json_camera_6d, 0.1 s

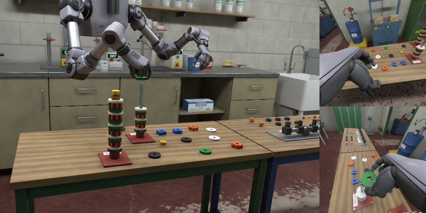R -84 -131 1310, 1 76 65, 97 15 -20, 29, tips 16 15 124, 23 76 125, 5 43 65, -12 42 57, -27 39 52. L 218 -233 1714, -45 89 0, -55 -28 79, 45, tips 15 -17 124, 23 -77 125, 5 -77 125, -11 -40 66, -27 -38 59. Base. Camera 493, 6 -97 -24
{"right": {"position": [-0.084, -0.131, 1.310], "rotation": [0.249, -0.631, 0.735, 0.968, 0.151, -0.199], "gripper": 0.029, "thumb": [0.016, 0.015, 0.124], "index": [0.023, 0.076, 0.125], "middle": [0.005, 0.043, 0.065], "ring": [-0.012, 0.042, 0.057], "little": [-0.027, 0.039, 0.052]}, "left": {"position": [0.218, -0.233, 1.714], "rotation": [-0.705, -0.357, -0.613, -0.546, -0.280, 0.790], "gripper": 0.045, "thumb": [0.015, -0.017, 0.124], "index": [0.023, -0.077, 0.125], "middle": [0.005, -0.077, 0.125], "ring": [-0.011, -0.040, 0.066], "little": [-0.027, -0.038, 0.059]}, "base": [0.000, 0.000, 0.000]}

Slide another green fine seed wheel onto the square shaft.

{"right": {"position": [-0.083, -0.131, 1.330], "rotation": [0.258, -0.629, 0.733, 0.966, 0.155, -0.207], "gripper": 0.015, "thumb": [0.017, 0.023, 0.123], "index": [0.022, 0.069, 0.124], "middle": [0.005, 0.043, 0.065], "ring": [-0.011, 0.042, 0.057], "little": [-0.027, 0.039, 0.053]}, "left": {"position": [0.218, -0.234, 1.715], "rotation": [-0.705, -0.357, -0.613, -0.546, -0.279, 0.790], "gripper": 0.045, "thumb": [0.015, -0.017, 0.124], "index": [0.023, -0.077, 0.125], "middle": [0.005, -0.077, 0.125], "ring": [-0.012, -0.040, 0.066], "little": [-0.027, -0.038, 0.059]}, "base": [0.000, 0.000, 0.000]}
